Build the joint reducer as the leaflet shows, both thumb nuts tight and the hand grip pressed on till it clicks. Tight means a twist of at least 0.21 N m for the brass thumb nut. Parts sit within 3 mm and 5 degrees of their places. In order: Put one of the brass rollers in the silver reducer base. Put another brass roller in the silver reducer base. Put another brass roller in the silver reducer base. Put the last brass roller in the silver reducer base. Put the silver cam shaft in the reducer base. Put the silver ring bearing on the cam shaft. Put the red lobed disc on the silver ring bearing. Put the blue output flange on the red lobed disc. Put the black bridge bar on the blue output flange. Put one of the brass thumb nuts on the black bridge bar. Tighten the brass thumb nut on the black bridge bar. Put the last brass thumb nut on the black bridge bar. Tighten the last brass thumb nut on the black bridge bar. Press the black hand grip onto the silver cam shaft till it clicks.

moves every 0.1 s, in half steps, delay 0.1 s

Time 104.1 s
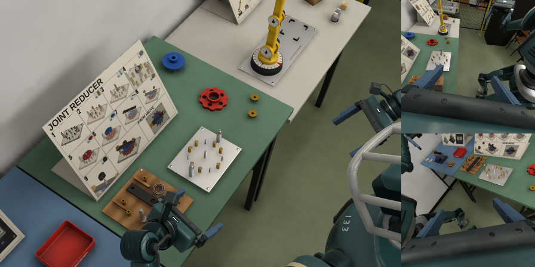C555 R605768438427564477481513597110e691793453 L511765382558552563572504431110e502786296

hold
B501500504
B503498513
B506497525
B510495538
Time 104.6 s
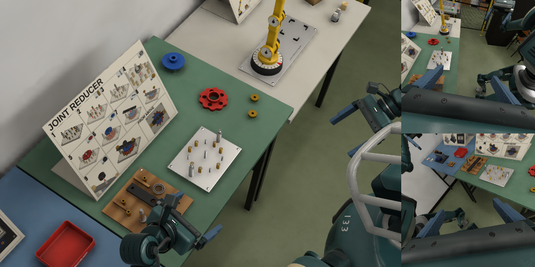C555 R603768439428564475479513597110e689793455 L510765380556552565574504433110e503786294

B513494549
B515493558
B516493566
B517492571
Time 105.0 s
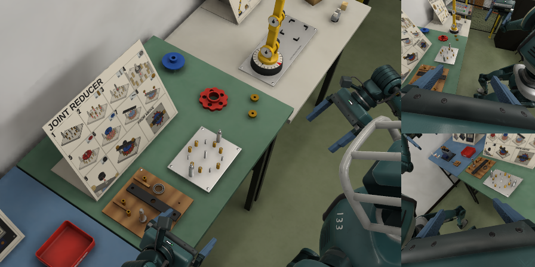C555 R587768442432564464464513592110e672793470 L505765369545552573584504446110e510786284

B518492574
B519492574
B519492573
B517492569
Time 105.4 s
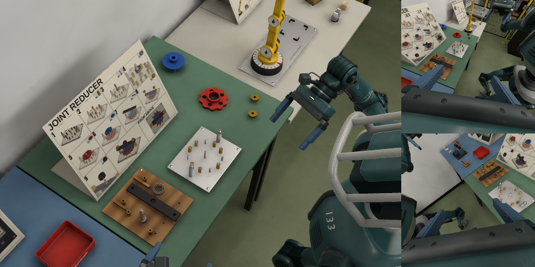C555 R565768440442564450444513582110e641793487 L501765351527552581594504466110e525786270

B515493563
B514494555
B512495546
B508496534
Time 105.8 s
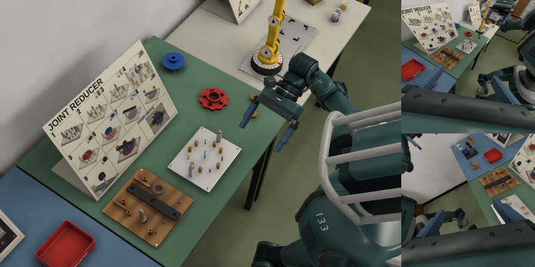C555 R547768436453564440430513570110e612793496 L501765336512552585599504484110e541786260

B505497522
B502499509
hold
hold
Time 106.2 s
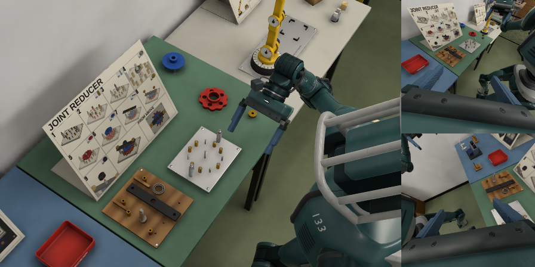C555 R542768434456564437426513566110e601793498 L501765332507552585599504489110e547786258

hold
hold
R495486498500500500460
R486476492500500500460
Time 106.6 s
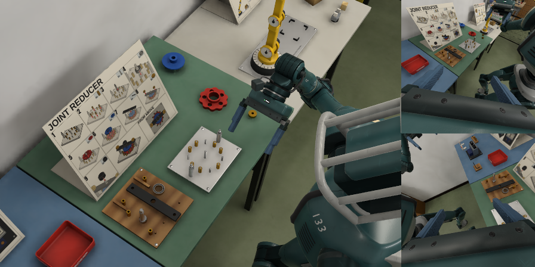C555 R542768434456564437426513566110e601793498 L501765332507552585599504489110e547786258

R466488483501502503460
R445508471501504503460
R432528461501504503460
R423542457502506505460
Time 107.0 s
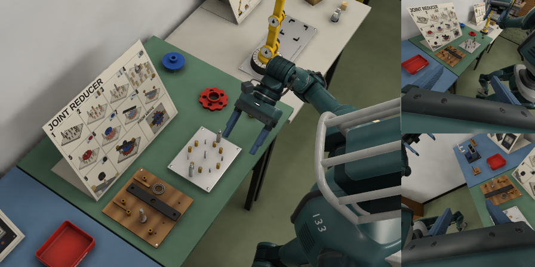C555 R533767429454564439427512567074e594788500 L501765332507552585599504489110e547786258

R419548455501506507466
R419548455499506506500
R419548455500506504500
R419548455502506505500
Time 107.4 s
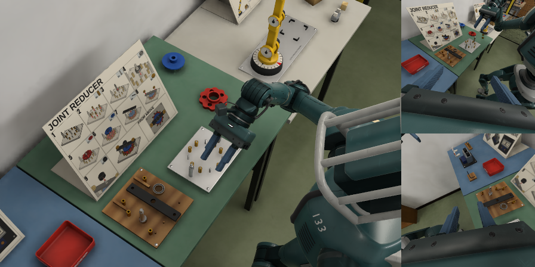C555 R515777419450563441429509570038e582793493 L501765332507552585599504489110e547786258

R417548455502506505500
R419550455502506505500
R421552456501506507500
R423556457501506507500
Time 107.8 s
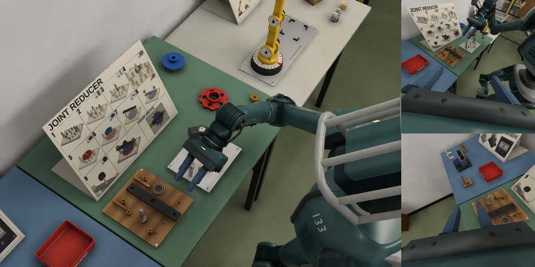C555 R497788410445562444432506573036e571799483 L501765332507552585599504489110e547786258

R428564459502506505500
R436572463500508504500e486534448
R446580469500508504500
R456588476502506505500
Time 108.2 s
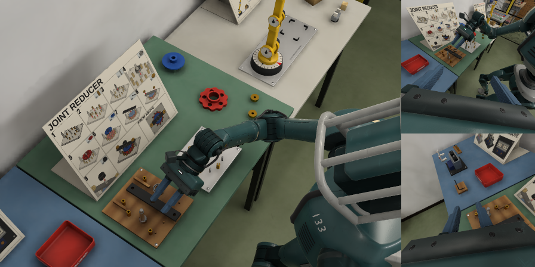C555 R482803402441561447435503576036e566805473 L501765332507552585599504489110e547786258

R470584484502504505500
R483574490500504504500
R493558497
R498542499
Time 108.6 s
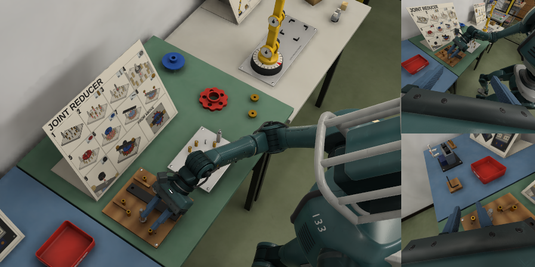C555 R475819399437559450438500578036e568811467 L501765332507552585599504489110e547786258

R500522500
hold
hold
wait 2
R498520499500500500489
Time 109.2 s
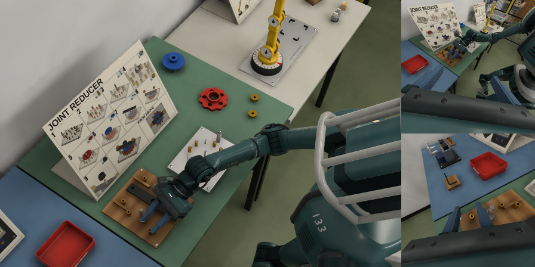C555 R475823399437559450438500578036e570813466 L501765332507552585599504489110e547786258

R498540499
R498548499
R499546502
R500532500
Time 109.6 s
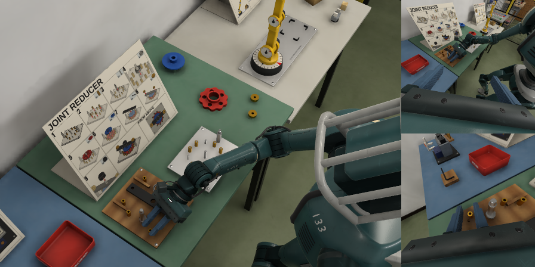C555 R475832399437559450438500578025e572814465 L501765332507552585599504489110e547786258

R500512500
hold
R500502500
R500502500500500500475
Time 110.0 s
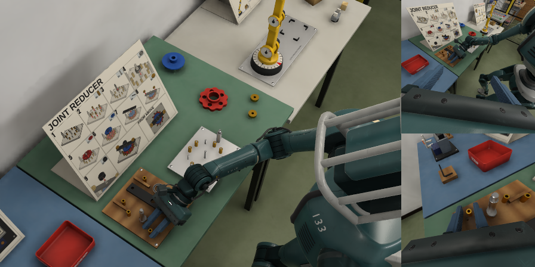C555 R475835399437559450438500578025e573815464 L501765332507552585599504489110e547786258

R500500500
hold
hold
hold
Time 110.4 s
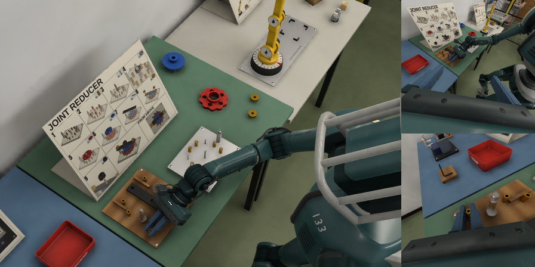C555 R475835399437559450438500578010e573815464 L501765332507552585599504489110e547786258

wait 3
R499474502500502500500
R502448505
R506438520500508500500
R513442541500514500500
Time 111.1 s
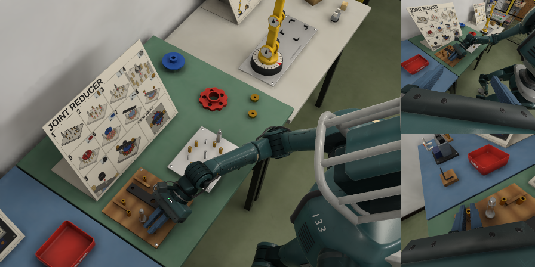C555 R475829399436559450439500579010e572814465 L501765332507552585599504489110e547786258

R524458565500518500500
R531476584500520500500
R537488595500520500500
R537494599500522500500
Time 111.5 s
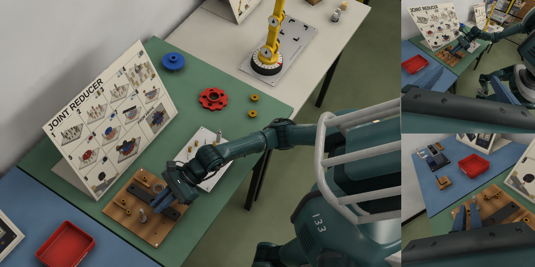C555 R480820413430559459449500586010e578813473 L501765332507552585599504489110e547786258

R538496602500522500500
R538496602500522500500
R538496602500522500500
R539498600500522500500
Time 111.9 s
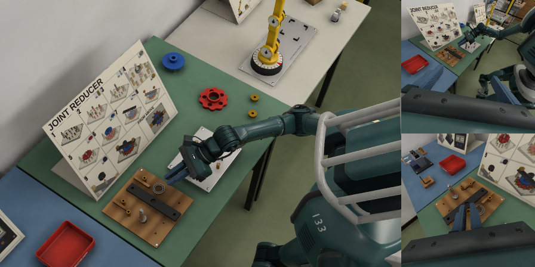C555 R489818435424559471464500593010e594809484 L501765332507552585599504489110e547786258

R540500598500522500500
R537506593501520498500
R529520574501516498500
R520534555500514500500
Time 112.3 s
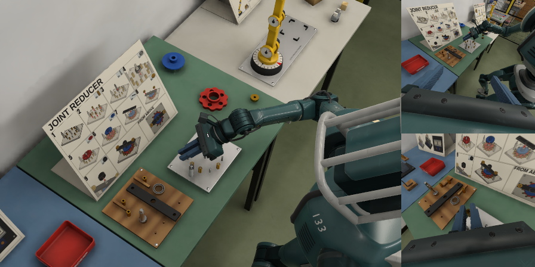C555 R498818456421559483479500598010e610801492 L501765332507552585599504489110e547786258

R512538532
R506534511
R501520503
hold
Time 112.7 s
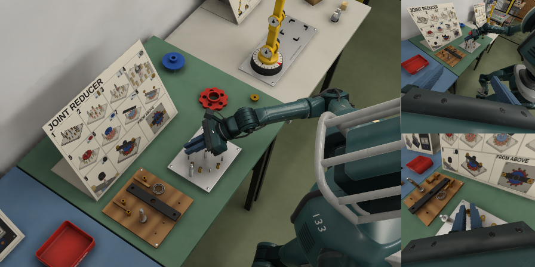C555 R501825464420559488485500599010e616800492 L501765332507552585599504489110e547786258

hold
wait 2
R498502499
R499506497
R499510497
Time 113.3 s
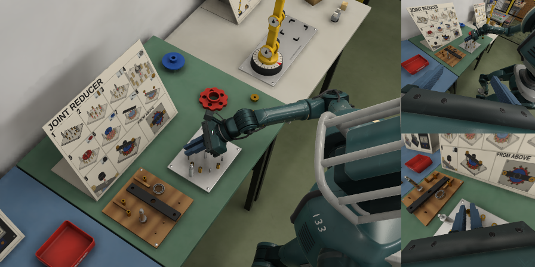C555 R500826464420559488485500599010e616801492 L501765332507552585599504489110e547786258

R500512500
R500510500
R500510500
R500512500
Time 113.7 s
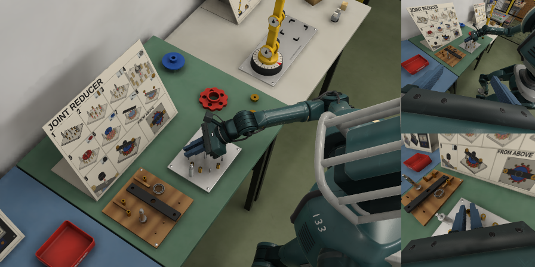C555 R500829464420559488485500599010e616802491 L501765332507552585599504489110e547786258

R500512500
R501510498
R501510498
R501510498
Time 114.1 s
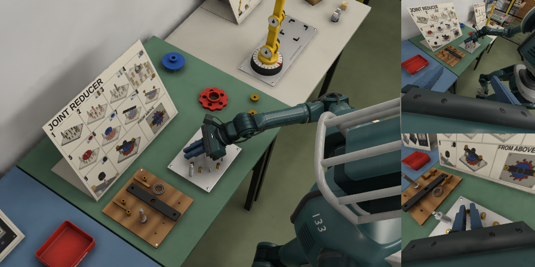C555 R500831464420559488486500599010e617803490 L501765332507552585599504489110e547786258

R501512498
R501512498
R499512497
R499510497
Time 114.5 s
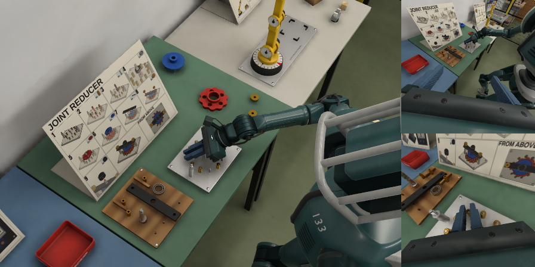C555 R500833464420558488486500599010e617804490 L501765332507552585599504489110e547786258

R500500500
hold
hold
hold
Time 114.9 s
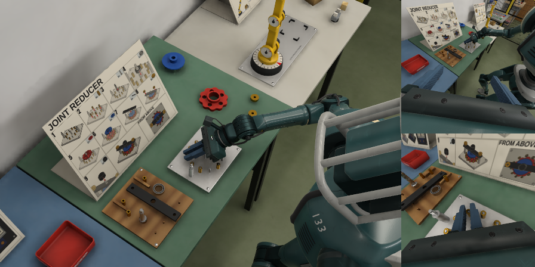C555 R500833464420559488485500599010e617804490 L501765332507552585599504489110e547786258

hold
hold
R501500498500500500514
R501500498500500500508
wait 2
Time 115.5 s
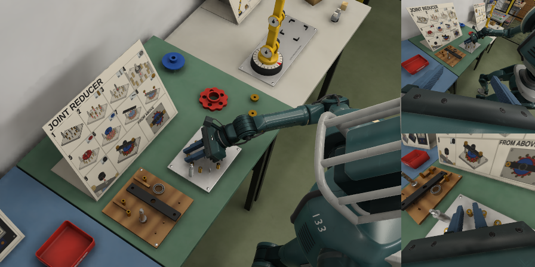C555 R500833464420559488485500599018e617804490 L501765332507552585599504489110e547786258

R500496500
R498476499
R493454497501502498500
R475450487502504496500
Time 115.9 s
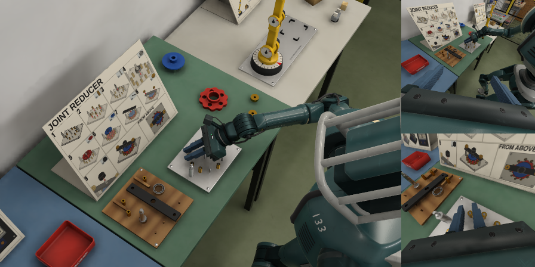C555 R500830463420559488486500599018e617803490 L501765332507552585599504489110e547786258

R457458474501504494518
R435472460500506489500
R418484448501508487500
R411490443503508488500
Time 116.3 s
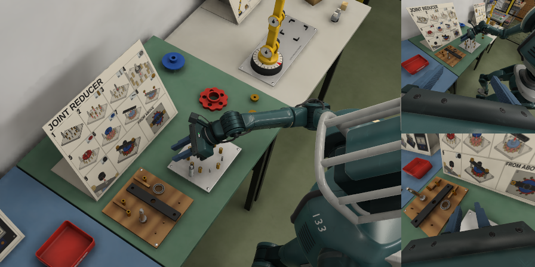C555 R489822457423564492490501599034e602807487 L501765332507552585599504489110e547786258

R413494444502508490500
R423504451502506490500
R439514460501506492500
R461524474500504496500
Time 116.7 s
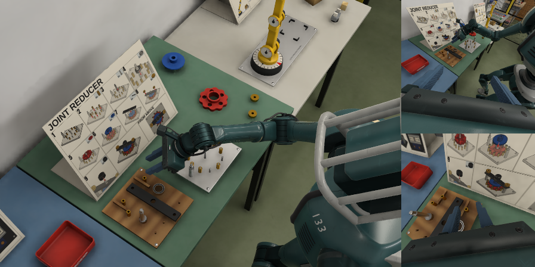C555 R471822446429570497495500600036e577811474 L501765332507552585599504489110e547786258

R482530487
R495520498
R500508500500500500500
hold
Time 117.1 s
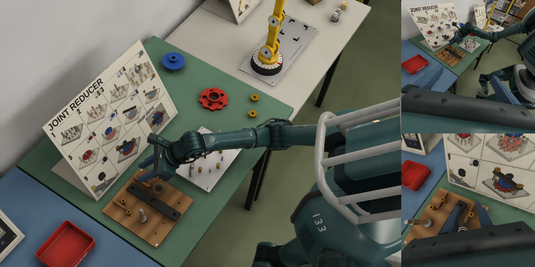C555 R467826443430571498497500600036e572811469 L501765332507552585599504489110e547786258

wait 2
R502514501500500500488
R503530503
R503538503
R501538503
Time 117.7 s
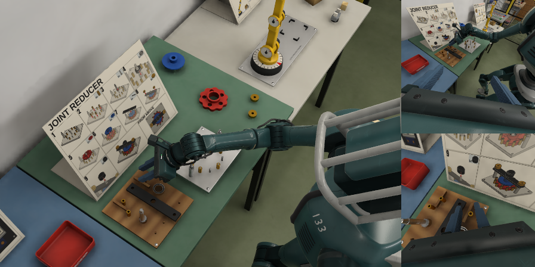C555 R467829443430571498497500600024e573812469 L501765332507552585599504489110e547786258

R500526500
hold
R500502500
R500502500500500500476
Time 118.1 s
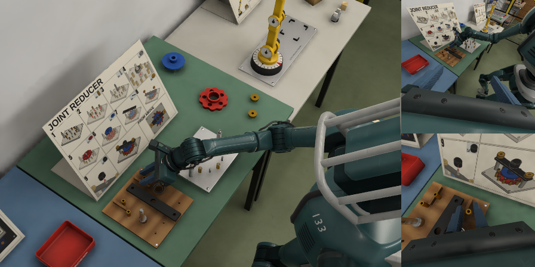C555 R467835444430571498497500600024e575814469 L501765332507552585599504489110e547786258

hold
hold
hold
hold
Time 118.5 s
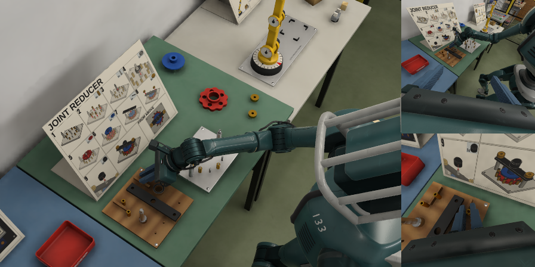C555 R467835443430571498497500600011e575814469 L501765332507552585599504489110e547786258

hold
R501476503
R505452504
R520446515500498500500
R535454529500494500500
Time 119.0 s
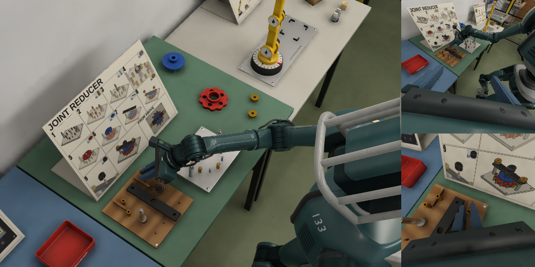C555 R468830444430571498497500600011e574812470 L501765332507552585599504489110e547786258

R557470545500490500500
R575482557498490499500
R584490563498490499500
R583494565500490500500
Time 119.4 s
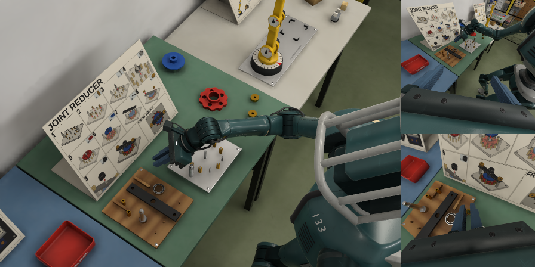C555 R480823453430571494491500600011e585809481 L501765332507552585599504489110e547786258

R583496565500490500500
R584494563498490499500
R584496563498490499500
R580500562500490500500
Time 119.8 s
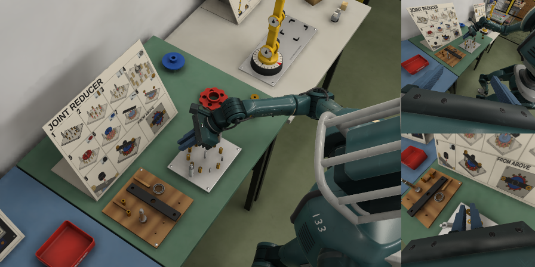C555 R498821467431571488483500599011e607799494 L501765332507552585599504489110e547786258

R565508551500490500500e577426528
R549520537500492500500
R529530524
R511530509
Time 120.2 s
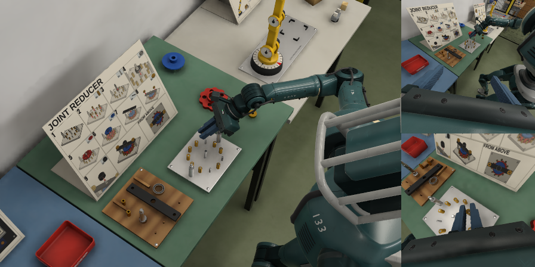C555 R513823478431571483476500597011e625783501 L501765332507552585599504489110e547786258

R503520503
hold
hold
hold
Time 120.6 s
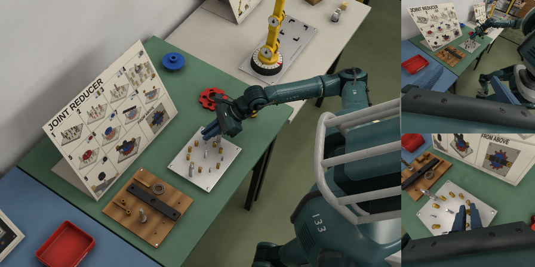C555 R515827479431571483476500597011e627784500 L501765332507552585599504489110e547786258

hold
R498500499
R496502498
R498504499
R500508500
R500510500
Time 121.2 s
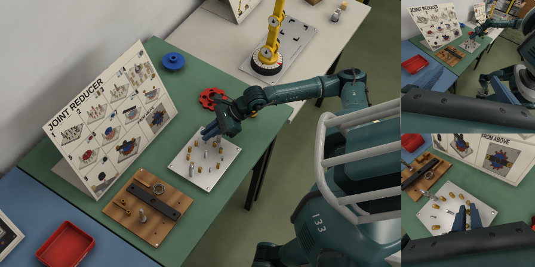C555 R514827479431571483476500597011e626784500 L501765332507552585599504489110e547786258

R500510500
R500512500
R500512500
R500510500
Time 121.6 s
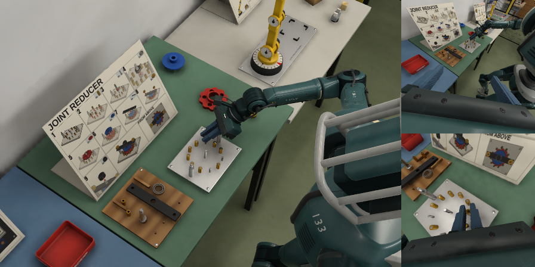C555 R514830479432571483476500597011e626785499 L501765332507552585599504489110e547786258

R500508500
R500510500
R500510500
R500510500
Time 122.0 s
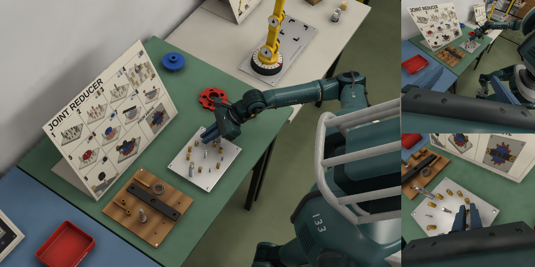C555 R514832479431571483476500597011e626787499 L501765332507552585599504489110e547786258

R500510500
R500508500
hold
hold
